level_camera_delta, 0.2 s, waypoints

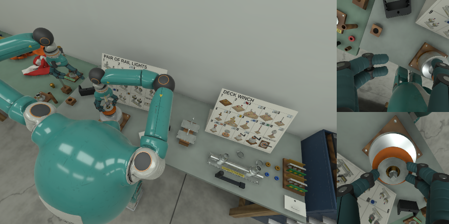R -269 787 548, -2 100 1, -86 -1 -51, 44, tips 0 -32 145, 12 30 146, -12 29 146. L -487 692 659, 1 100 0, 100 -1 6, 77, tips 0 79 144, 12 -15 131, -12 -15 130. Base. Camera 954, 7 83 56, 100 -9 0

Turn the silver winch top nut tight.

R500499499499502499486t500517496i500488497m500490498 L500500499t500500500i500500500m500500500 B500500500
